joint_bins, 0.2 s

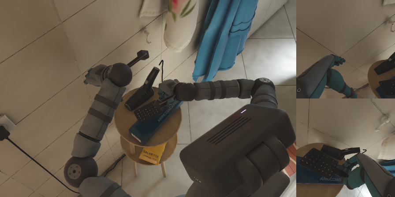R joints 35 56 -49 121 29 -84 71, 437 -223 822, -1 3 -100, 95 -31 -2, 14, tips 14 27 125, 26 55 126, 4 56 125, -10 43 56, -22 42 51. L joints 93 8 -70 81 54 -96 64, 528 -33 1036, 0 0 -100, -100 0 0, 96, tips 15 12 123, 21 -106 124, 4 -106 125, -13 -107 122, -28 -104 102. Torso joints 684. Camera 73 215 1840, 36 -34 -87, -71 -71 -2

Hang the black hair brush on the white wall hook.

133 138 120 138 110 141 124 0 128 128 128 128 128 128 128 128 128 128 128 128 128 128 128 128 128 128 128 128 128 128 255 128 128 128 128 128 128 128 128 128 128 128 128 128 128 128 128
